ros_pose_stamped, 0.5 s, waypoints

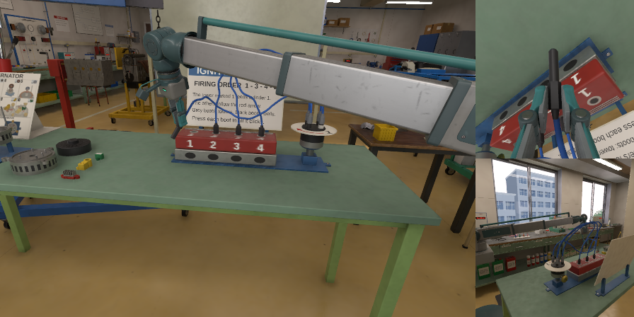R 856 -496 183, -8 -29 -96, 77 -62 13, 15. Base. Camera 612 287 389, 7 -92 -38, -100 -9 3
pose: {position: {x: 0.8557, y: -0.4962, z: 0.1831}, orientation: {x: 0.896, y: 0.418, z: -0.096, w: 0.114}}
gripper: {position: 0.0146}
base: {forward: 0.0000, left: 0.0000, turn_left: 0.000}

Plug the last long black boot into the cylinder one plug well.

pose: {position: {x: 0.8582, y: -0.5843, z: 0.1902}, orientation: {x: 0.817, y: 0.467, z: -0.275, w: 0.195}}
gripper: {position: 0.0000}
